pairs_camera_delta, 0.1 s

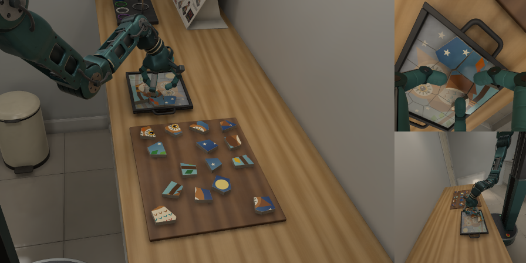R -128 -132 1364, -7 77 63, -93 17 -31, 46, tips 0 -31 136, 27 15 136, -27 16 137. Base. Camera 809, 7 -78 -63

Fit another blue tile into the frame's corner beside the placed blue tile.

position x=+28 y=+19 z=-36 rotation rx=-0.6 ry=+6.6 rz=+5.3 grip=+2 index index_x=+1 index_y=+1 index_z=+0 middle middle_x=+0 middle_y=+0 middle_z=+0
